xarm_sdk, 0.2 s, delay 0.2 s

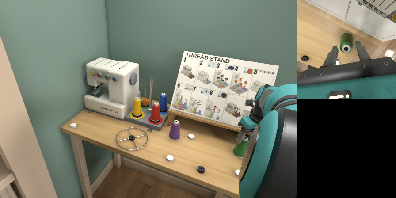R -2 -592 91, 9 -10 -99, -79 -62 0, 51. Base. Camera 164 133 632, 32 -80 -51, -92 -39 4
arm.set_servo_cartesian([-1.7, -592.2, 90.7, -179.8, -7.8, -52.0])
arm.set_gripper_position(392)
base.move(0.0, 0.0, 0.0)

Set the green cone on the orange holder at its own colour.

arm.set_servo_cartesian([-1.8, -591.3, 83.1, -179.8, -7.8, -52.2])
base.move(0.2, 0.1, 0.0)
